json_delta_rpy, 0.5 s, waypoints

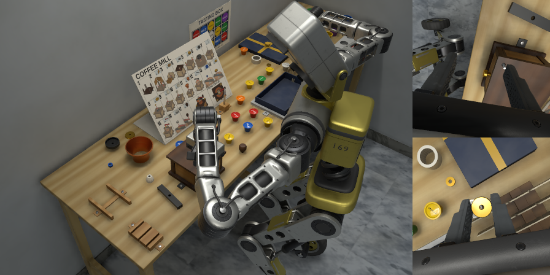R 262 -643 129, 38 -25 -89, -55 -84 0, 26. L 301 260 183, 0 0 -100, 97 -26 0, 63. Base. Camera -49 1028 1140, 29 -65 -70, -91 -41 0

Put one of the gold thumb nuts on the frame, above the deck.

{"right": {"position": {"x": 43.3, "y": 74.3, "z": 20.0}, "rotation": {"roll": 0.0, "pitch": 0.1, "yaw": 41.3}, "grip": 0.00}, "left": {"position": {"x": -0.1, "y": -1.0, "z": 0.0}, "rotation": {"roll": 0.2, "pitch": 0.0, "yaw": -0.5}}}
